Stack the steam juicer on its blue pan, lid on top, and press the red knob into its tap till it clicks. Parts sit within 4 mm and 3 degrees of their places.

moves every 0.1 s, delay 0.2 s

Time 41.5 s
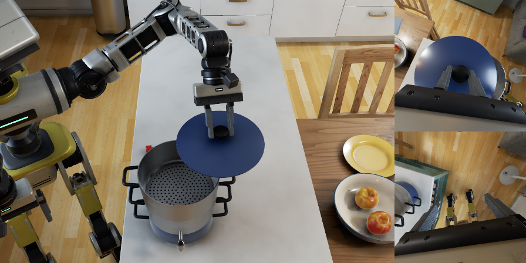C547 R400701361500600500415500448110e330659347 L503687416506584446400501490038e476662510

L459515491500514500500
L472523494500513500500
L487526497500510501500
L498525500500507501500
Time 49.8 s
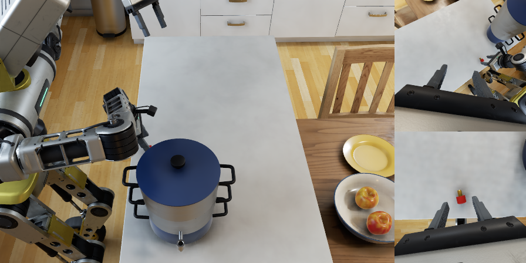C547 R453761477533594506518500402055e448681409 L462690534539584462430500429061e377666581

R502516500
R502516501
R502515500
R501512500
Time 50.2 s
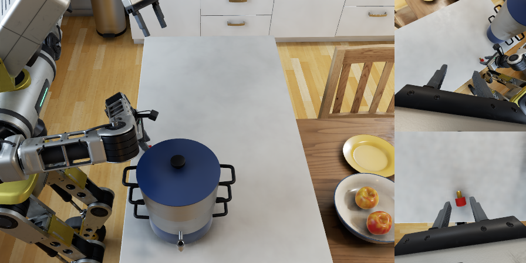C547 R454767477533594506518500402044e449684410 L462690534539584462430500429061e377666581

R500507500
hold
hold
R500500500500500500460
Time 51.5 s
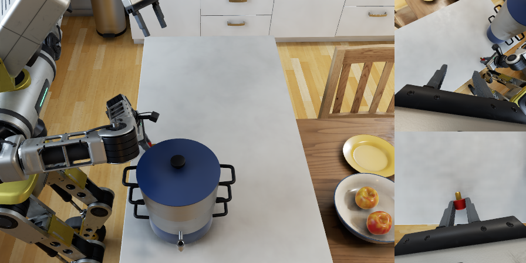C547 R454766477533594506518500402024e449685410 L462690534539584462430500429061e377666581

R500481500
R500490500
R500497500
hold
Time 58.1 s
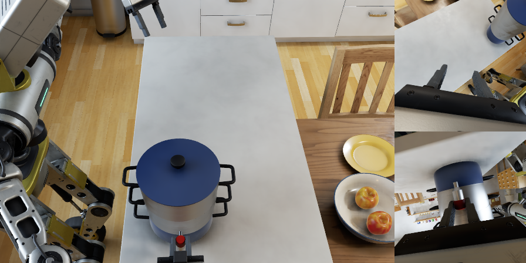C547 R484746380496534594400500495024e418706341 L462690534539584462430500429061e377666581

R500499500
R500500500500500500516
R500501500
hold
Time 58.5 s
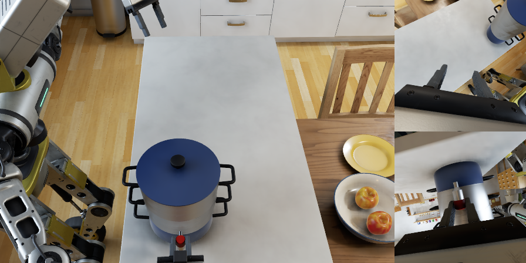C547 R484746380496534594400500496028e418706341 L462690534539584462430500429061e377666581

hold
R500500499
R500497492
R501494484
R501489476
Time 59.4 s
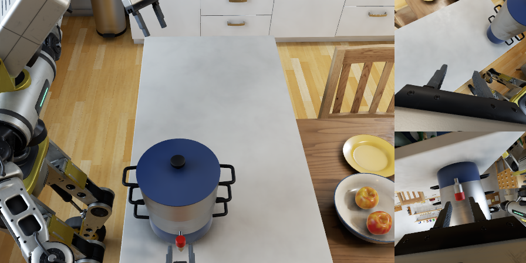C547 R484741370496534594400500496044e421705343 L462690534539584462430500429061e377666581

R501482489
R501490495
hold
hold
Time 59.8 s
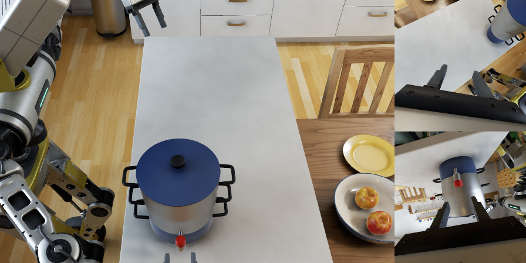C547 R485731362496534594400500496050e425701345 L462690534539584462430500429061e377666581

hold
hold
hold
hold
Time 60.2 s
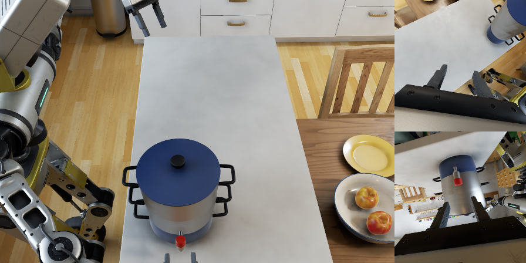C547 R485731361496534594400500496050e426701346 L462690534539584462430500429061e377666581

hold
hold
hold
hold
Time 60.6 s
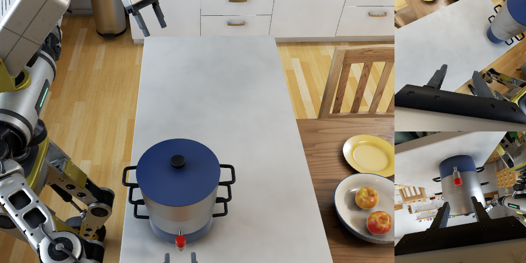C547 R485731361496534594400500496050e426701346 L462690534539584462430500429061e377666581

done
